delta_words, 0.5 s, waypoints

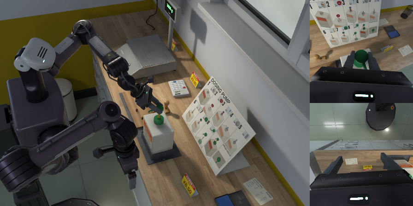R -73 960 636, 0 100 0, -41 0 91, 110. L 51 1058 1047, 72 69 -7, -7 -3 -100, 36. Base. Camera 2248, 2 70 71, 100 -3 0

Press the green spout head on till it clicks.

R right 0 L left 1 down 2 away 2 close 34 B500500500
